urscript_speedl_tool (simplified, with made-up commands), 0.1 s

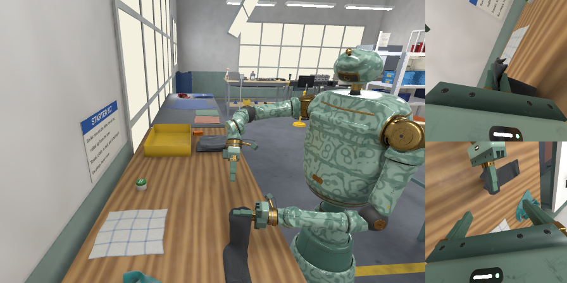R 89 465 802, -5 85 -52, -8 -52 -85, 110. L 105 584 733, -99 2 11, 5 98 22, 5. Base. Camera 1518, 1 36 93, 100 -2 0

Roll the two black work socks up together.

right: speedl(in_tool([0.000, 0.000, 0.000, 0.00, 0.00, 0.00]), a=5)
right: rq_move(0)
left: speedl(in_tool([0.000, 0.000, 0.000, -0.03, 0.00, 1.19]), a=5)
left: rq_move(255)
set_base([0.000, 0.000, 0.00])
